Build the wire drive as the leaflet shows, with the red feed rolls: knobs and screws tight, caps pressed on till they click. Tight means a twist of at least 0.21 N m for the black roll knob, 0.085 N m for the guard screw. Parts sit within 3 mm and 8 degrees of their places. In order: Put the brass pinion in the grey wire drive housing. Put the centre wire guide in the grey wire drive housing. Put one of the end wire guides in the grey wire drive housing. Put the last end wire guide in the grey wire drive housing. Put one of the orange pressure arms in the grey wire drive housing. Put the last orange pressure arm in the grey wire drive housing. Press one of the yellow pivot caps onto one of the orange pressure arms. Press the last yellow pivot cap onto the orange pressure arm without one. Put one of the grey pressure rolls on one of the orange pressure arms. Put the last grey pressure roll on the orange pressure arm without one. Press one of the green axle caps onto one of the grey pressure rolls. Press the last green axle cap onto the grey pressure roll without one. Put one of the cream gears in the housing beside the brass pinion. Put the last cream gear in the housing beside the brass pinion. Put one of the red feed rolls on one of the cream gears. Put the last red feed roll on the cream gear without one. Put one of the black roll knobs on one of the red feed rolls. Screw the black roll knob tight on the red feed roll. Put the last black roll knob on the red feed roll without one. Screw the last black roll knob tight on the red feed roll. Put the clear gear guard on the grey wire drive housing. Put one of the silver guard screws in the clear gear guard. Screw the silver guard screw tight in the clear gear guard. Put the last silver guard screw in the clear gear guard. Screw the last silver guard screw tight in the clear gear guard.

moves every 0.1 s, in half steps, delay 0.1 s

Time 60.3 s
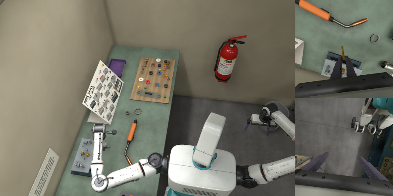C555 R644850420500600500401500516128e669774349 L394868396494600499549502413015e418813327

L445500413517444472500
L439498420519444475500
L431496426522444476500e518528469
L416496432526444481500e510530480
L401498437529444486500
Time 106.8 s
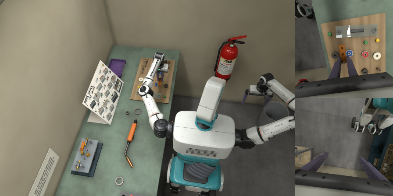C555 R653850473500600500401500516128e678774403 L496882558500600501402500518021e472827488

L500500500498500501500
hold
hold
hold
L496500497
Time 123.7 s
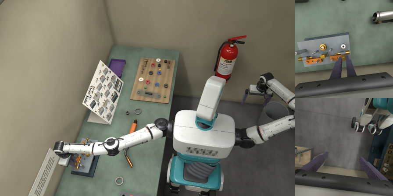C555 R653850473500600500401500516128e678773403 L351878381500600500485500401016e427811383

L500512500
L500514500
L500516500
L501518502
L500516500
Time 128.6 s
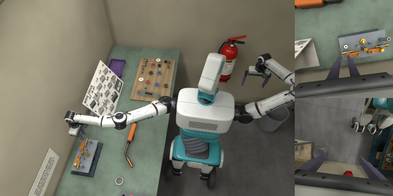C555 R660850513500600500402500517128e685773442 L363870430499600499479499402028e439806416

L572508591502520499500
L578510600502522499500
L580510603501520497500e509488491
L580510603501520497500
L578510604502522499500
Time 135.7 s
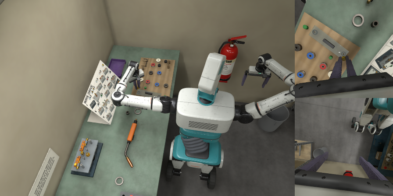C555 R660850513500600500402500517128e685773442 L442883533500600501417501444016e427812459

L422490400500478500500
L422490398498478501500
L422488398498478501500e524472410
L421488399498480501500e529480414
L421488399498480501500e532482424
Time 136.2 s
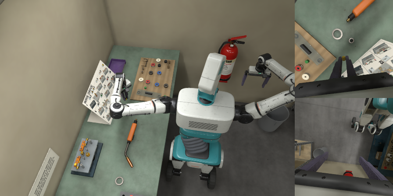C555 R661850513500600500402500517128e685773442 L423880507500600501430501429016e433802430

L422488400498478501500e531488433
L422488400500478500500
L422490398500478500500
L422488398498478501500
L421488399498480501500
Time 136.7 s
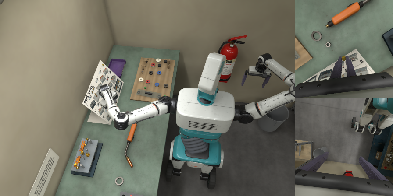C555 R660850513500600500402500517128e685773442 L401877478501600501446501416016e441800414

L421490399498480501500
L421488399498478501500
L422488400498478501500
L422488400499478503500
L422490402497480504500
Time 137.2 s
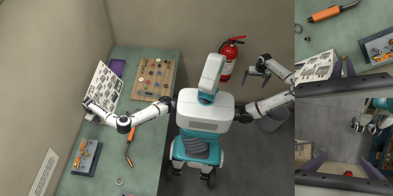C555 R661850513500600500402500517128e685773442 L379874450501600501465502406016e443802411

L428490409496482502500
L431492416498482501500
L443500430498484501500
L455510446496488502500
L463518458496490502500
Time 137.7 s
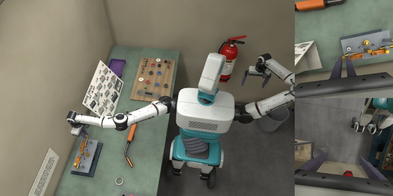C555 R660850513500600500402500517128e685773442 L361872426501600501481502402016e435808422

L477526476
L489530492
L496520500
hold
hold
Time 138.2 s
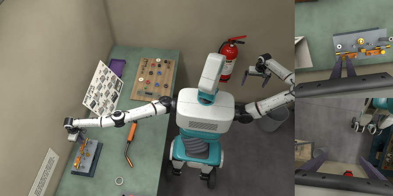C555 R660850513500600500402500517128e685773442 L357878422500600500484500401016e432812428

hold
L501500502
hold
L501502502
L501506502
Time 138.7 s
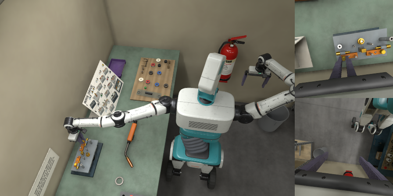C555 R661850513500600500402500517128e685773442 L358878422500600500484500401016e432812427

L500512500
L500516500
L499518503
L498516501
L498516501
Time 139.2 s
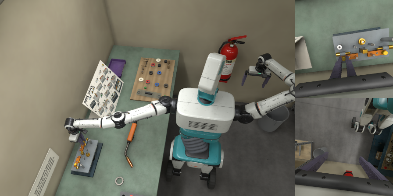C555 R661850513500600500402500517128e685773442 L358881422500600500485500401016e432814427

hold
hold
L498506501
L498498501
L499496503
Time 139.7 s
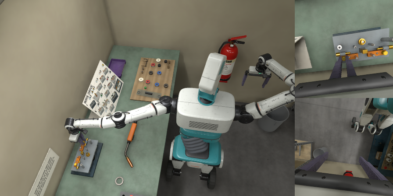C555 R661850513500600500402500517128e685774442 L358881422501600500484500401016e432813426

L498496501501500502500
hold
hold
L498496501500500500533
hold
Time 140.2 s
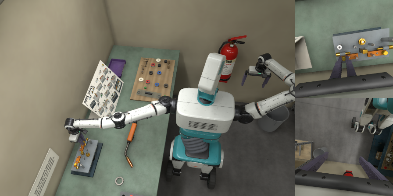C555 R660850513500600500402500517128e685773442 L358881422500600500485500401016e433813426

hold
hold
hold
hold
L501496502
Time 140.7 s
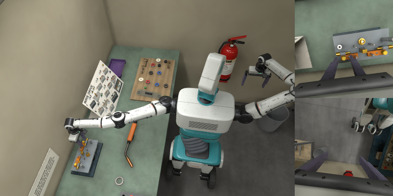C555 R660850513500600500402500517128e685773442 L358880422500600500485500401049e432813427

L501474502
L504452503
L519450520
L534458537
L547472550e538456446
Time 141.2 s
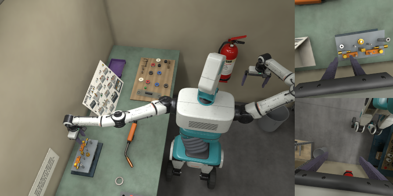C555 R660850513500600500402500517128e685773442 L362870426500600500485500401049e436806420

L561492568e540468446
L573506580e537480453
L579512588502500499500
L585512594
L585512599
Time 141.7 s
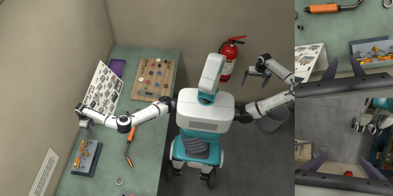C555 R660850513500600500402500517128e685773442 L379870446499600499484499401049e446799409

L582512598
L580512599
L581512600
L580514603
L579512601
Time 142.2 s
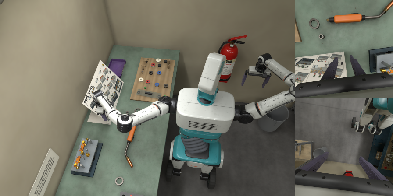C555 R661850513500600500402500517128e685773442 L402873473499600500485499401049e444795413

L578512602
L576512603
L574512604
L571512603
L571512603e463528588
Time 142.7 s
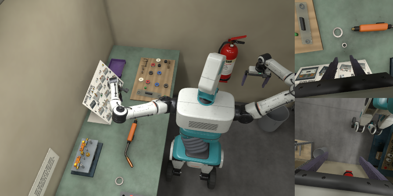C555 R661850513500600500402500517128e685773442 L423876502500600500485500401049e434795432

L572512605
L569510607
L566512606
L564512607
L563512609
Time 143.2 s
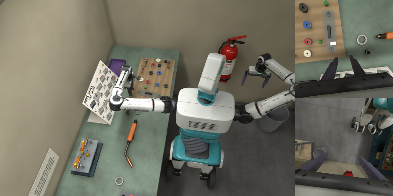C555 R660850513500600500402500517128e685773442 L444880535500600500485500401049e427810462

L563512609
L563512609
L562512612e550568618
L559512614
L555512616
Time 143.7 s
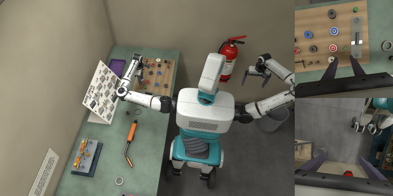C555 R660850513500600500402500517128e685773442 L459883563501600499485500401049e439830496

L553514612
L550512605
L543516590
L527530563
L510538533
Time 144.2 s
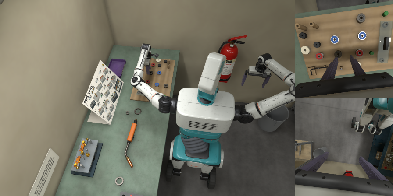C555 R661850513500600500402500517128e685773442 L473887590501600499485499401049e461834519

L500524513
L498506505
hold
hold
L500516500
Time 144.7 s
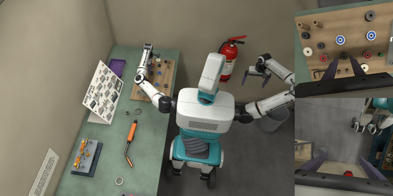C555 R661850513500600500402500517128e685773442 L474891593500600500485500401049e462835519

L502530499
L502532499
L503524501
L500514500
hold
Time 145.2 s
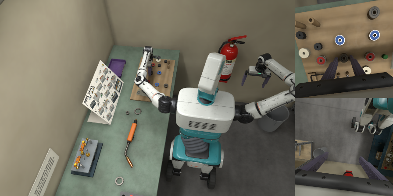C555 R660850513500600500402500517128e685773442 L474898593500600500485500401049e462838519

L500500500
hold
L500500500500500500460
L500500500500500500460
L500500500500500500460
hold
L500500500500500500460
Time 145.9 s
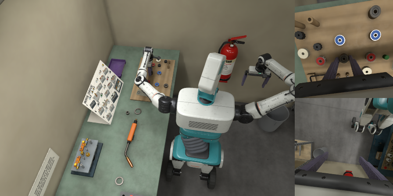C555 R661850513500600500402500517128e685773442 L474898593500600500485500401037e462838518

L500500500500500500490
L500496500500500500490
L500480500500500500490e496488502
L500464500e495480503
L500458500
L500462500
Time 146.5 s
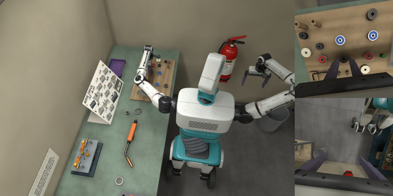C555 R660850513500600500402500517128e685773442 L474891593500600500484500401037e462834519

L500478500
hold
hold
hold
hold
B496500500
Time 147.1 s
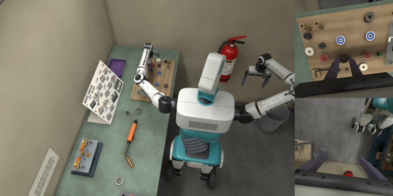C555 R660850513500600500402500517128e685773442 L474889593500600500485500401037e462833519

B484500501
B470500502
B457500502
B448500502
B445500503
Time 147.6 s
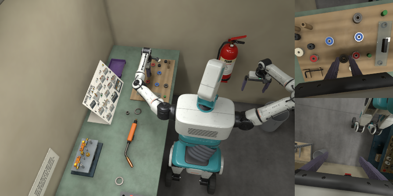C555 R657850495500600500401500517128e682773425 L470889574500600500485500401037e458833501

B448500503
B456500502
B468500501
B483500501
hold
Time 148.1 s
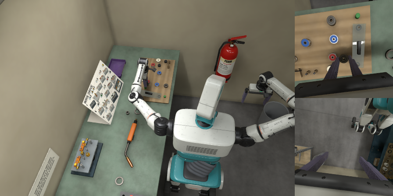C555 R653850474500600501401500516128e678773405 L465889552500600501486501401037e454833479

hold
hold
hold
hold
hold
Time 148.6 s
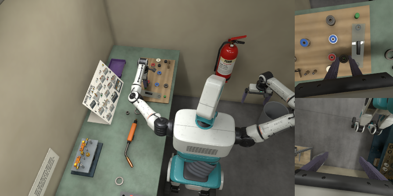C555 R653850475500600500401500516128e679773405 L466889553500600500486500401037e454833479

hold
L483494479
L466490456
L447486432
L434484412
L425482403
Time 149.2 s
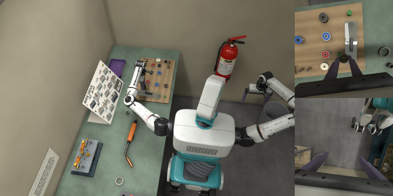C555 R653850475500600500401500516128e679773405 L454886539499600501486501401037e439834466

L424480401
L424480401
L424480401
L424480401
L424480401
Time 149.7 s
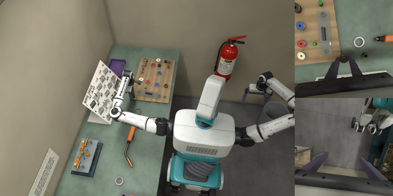C555 R653850475500600500401500516128e679773405 L435882514500600501486501401037e422821436

L424480401e484422397
L424480401
L425480403
L425480403498502501500
L425480403
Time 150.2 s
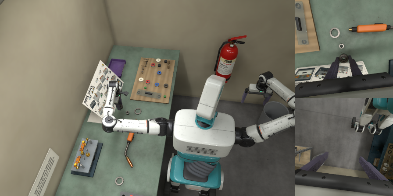C555 R653850475500600500401500516128e679773405 L414877486500600501486501401037e422801409

L424482401
L424480401
L425480403
L425480403e518496449
L425480403
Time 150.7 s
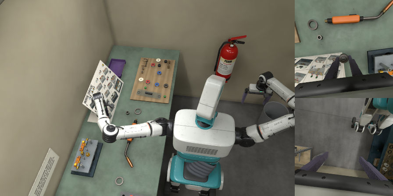C555 R653850475500600500401500516128e679773405 L393871459500600501485501401037e428795390

L424482401
L424482401498500501500
L425480403
L423480404
L425482403
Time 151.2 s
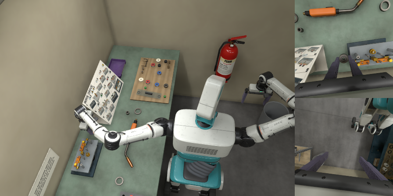C555 R653850475500600500401500516128e679773405 L370866428501600501485501401037e430797384

L429488408
L440514425
L453540443
L472546469
L489536492
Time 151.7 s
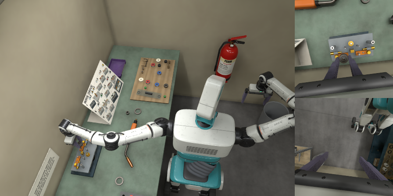C555 R653850475500600500401500516128e679773405 L356870410501600501485501401037e427803387

L498518501
L501506502
hold
hold
hold
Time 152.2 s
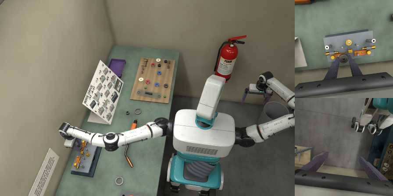C555 R653850475500600500401500516128e678773405 L355874410500600500485500401037e427804386

hold
L501498502
hold
L501498502
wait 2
L500500500
L500504500
L501508502
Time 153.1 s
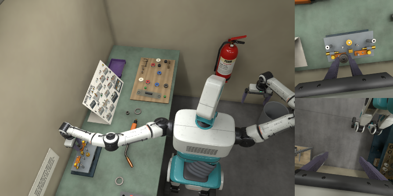C555 R653850475500600500401500516128e678773405 L355874410500600500485500401037e427804386

L503508501
L502508499
L499508498
hold
hold
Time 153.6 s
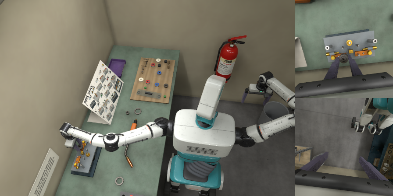C555 R653850475500600500401500516128e679773405 L356875410500600500485500401037e427805386

L500502500
L499496498
hold
L501496497
L501500497
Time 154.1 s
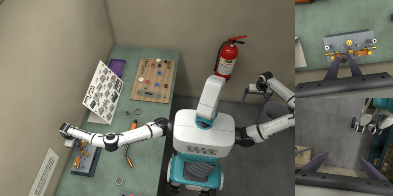C555 R653850475500600500401500516128e678773405 L356875410500600500485500401037e427805386

L500504500
L500506500
L500506500
hold
hold
